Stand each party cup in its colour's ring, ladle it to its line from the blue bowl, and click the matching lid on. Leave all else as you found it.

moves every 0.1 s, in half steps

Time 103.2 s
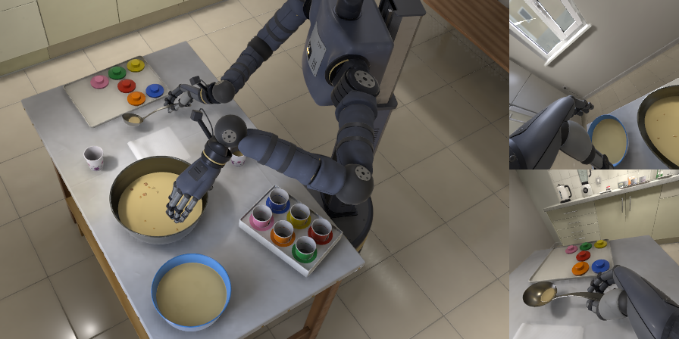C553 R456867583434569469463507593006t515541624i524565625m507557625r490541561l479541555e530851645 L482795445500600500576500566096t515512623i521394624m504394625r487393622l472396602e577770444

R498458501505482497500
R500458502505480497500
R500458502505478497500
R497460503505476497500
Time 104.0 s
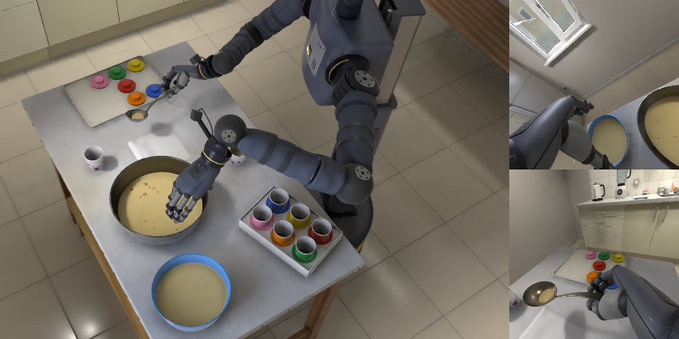C553 R455849583451575455435503576006t515541624i524566625m507557625r490541561l479541555e522844655 L482795445500600500576500565096t515512623i521394624m504394625r487393622l472396602e577770444

R500458502505476497500
R498458501505476497500
R498460501505478497500
R498458501503478497500e474470520
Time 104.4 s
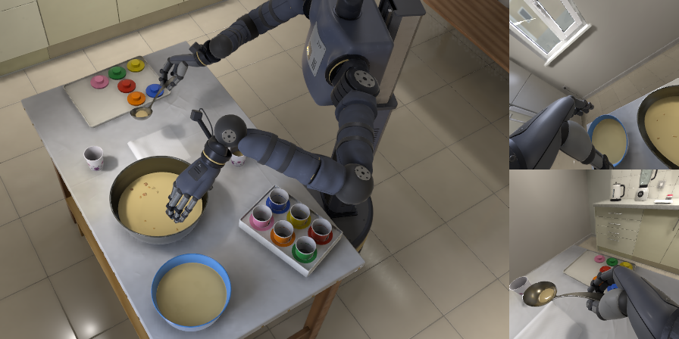C553 R455840584462578450423503563006t515541624i524566625m507557625r490541561l479541555e518839659 L482795445500600500576500565096t515512623i521394624m504394625r487393622l472396602e577770444

R498460501503478495500e468462527
R498466501505480497500e474466520
R500472502503482497500
R500480500500488498500
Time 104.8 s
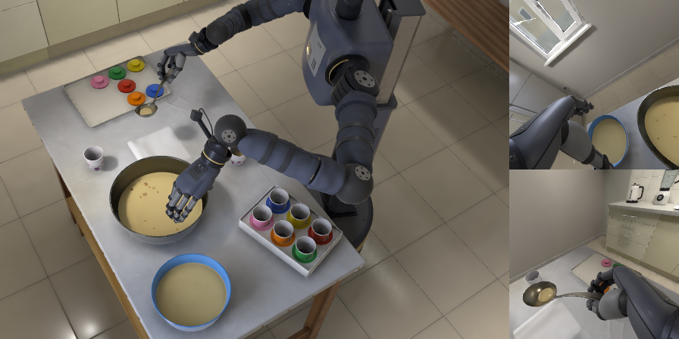C553 R455833584473581448414504551006t515541624i524566625m507557625r490541561l479541555e513832663 L482795445500600500576500566096t515512623i521394624m504394625r487393622l472396602e577770444

R500490500
R500496500500498500500
hold
hold
